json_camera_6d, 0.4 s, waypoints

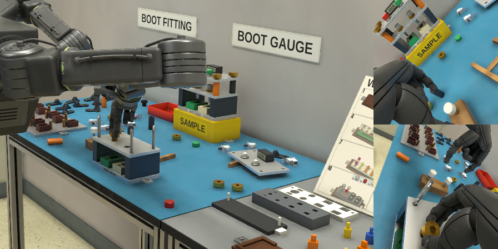R -185 21 1597, -18 95 26, -17 -29 94, 17, tips 12 23 104, 20 52 106, 6 53 105, -9 36 47, -18 35 43. L -221 -49 1752, -4 96 27, -82 13 -56, 35, tips 13 -7 105, 13 -72 106, 5 -37 62, -8 -34 56, -18 -33 50. Base. Camera 549, 4 -96 -27
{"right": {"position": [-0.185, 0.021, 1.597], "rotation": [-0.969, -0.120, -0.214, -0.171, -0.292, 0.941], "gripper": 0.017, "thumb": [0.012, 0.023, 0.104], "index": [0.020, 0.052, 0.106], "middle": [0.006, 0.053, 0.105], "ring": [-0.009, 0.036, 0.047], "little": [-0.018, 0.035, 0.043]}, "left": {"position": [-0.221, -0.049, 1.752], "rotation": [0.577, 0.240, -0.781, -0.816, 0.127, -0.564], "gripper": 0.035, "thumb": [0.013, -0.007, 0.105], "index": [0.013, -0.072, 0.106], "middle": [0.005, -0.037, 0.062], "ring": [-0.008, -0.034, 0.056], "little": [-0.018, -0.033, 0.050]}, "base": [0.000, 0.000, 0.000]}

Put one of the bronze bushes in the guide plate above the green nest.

{"right": {"position": [-0.188, 0.023, 1.597], "rotation": [-0.978, -0.072, -0.197, -0.169, -0.283, 0.944], "gripper": 0.001, "thumb": [0.015, 0.045, 0.097], "index": [0.017, 0.039, 0.101], "middle": [0.004, 0.045, 0.101], "ring": [-0.009, 0.035, 0.047], "little": [-0.018, 0.035, 0.043]}, "left": {"position": [-0.221, -0.049, 1.752], "rotation": [0.577, 0.240, -0.781, -0.816, 0.128, -0.563], "gripper": 0.035, "thumb": [0.013, -0.007, 0.105], "index": [0.013, -0.072, 0.106], "middle": [0.005, -0.037, 0.063], "ring": [-0.008, -0.034, 0.056], "little": [-0.018, -0.033, 0.051]}, "base": [0.000, 0.000, 0.000]}
